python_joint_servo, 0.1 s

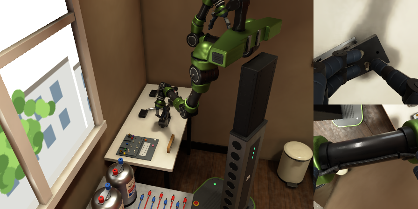R joints -5 79 126 -4 115 2, 276 -198 1626, 0 0 -100, 100 0 0, 126, tips 0 -75 146, 12 74 147, -12 74 147. L joints -20 18 75 -35 -106 -82, 532 106 968, -10 -5 -99, 7 100 -6, 13, tips 0 16 146, 12 -14 146, -12 -14 146. Torso joints 815. Base. Camera -663 1274 2261, 60 -56 -58, -71 -70 -5
right.servo_j([-0.091, 1.383, 2.203, -0.065, 2.000, 0.043])
right.gripper.move(0.126)
right.move_thumb(0.000, -0.075, 0.146)
right.move_index(0.012, 0.074, 0.147)
right.move_middle(-0.012, 0.074, 0.147)
left.servo_j([-0.356, 0.316, 1.314, -0.616, -1.855, -1.428])
left.gripper.move(0.013)
left.move_thumb(0.000, 0.016, 0.146)
left.move_index(0.012, -0.014, 0.146)
left.move_middle(-0.012, -0.014, 0.146)
torso.move(0.815)
base.move(0.000, 0.000, 0.000)

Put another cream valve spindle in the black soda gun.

right.servo_j([-0.093, 1.383, 2.203, -0.065, 2.000, 0.044])
left.servo_j([-0.273, 0.262, 1.418, -0.642, -1.793, -1.599])
base.move(0.000, 0.000, -0.001)
